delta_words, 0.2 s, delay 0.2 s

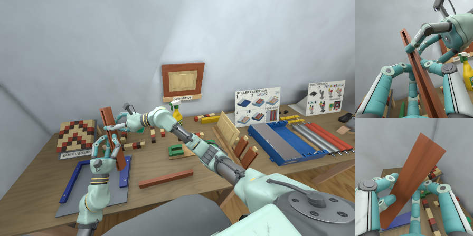R -295 380 399, -97 23 4, 14 46 88, 31, tips 0 -42 146, 9 11 142, -8 11 142. L -305 408 349, -3 -44 90, 98 -18 -5, 11, tips 0 24 146, 5 -6 143, -6 -6 143. Base. Head -21 40. Camera 709, 0 64 76, 100 0 0

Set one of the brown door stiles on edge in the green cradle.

R right 0 tipaway 0 open 9t500495500i505502501m495502500 L right 0 close 3t500473485i485520485m516519484 B500500500
